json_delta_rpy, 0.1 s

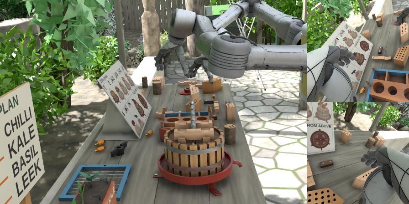R 522 -349 163, 16 12 -98, 62 -79 0, 104, tips 7 -24 126, 25 129 124, 6 129 125, -12 129 121. L 613 -25 283, -10 -8 -99, -66 75 0, 104, tips 7 25 126, 25 -128 125, 7 -129 125, -11 -129 121. Base. Camera 520 1411 602, 13 -95 -29, -99 -11 -7

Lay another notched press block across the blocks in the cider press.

{"right": {"position": {"x": -1.4, "y": -27.9, "z": -3.0}, "rotation": {"roll": 0.1, "pitch": -0.2, "yaw": -2.3}}, "left": {"position": {"x": -13.1, "y": -25.5, "z": -0.1}, "rotation": {"roll": 0.3, "pitch": -0.5, "yaw": -3.1}}}
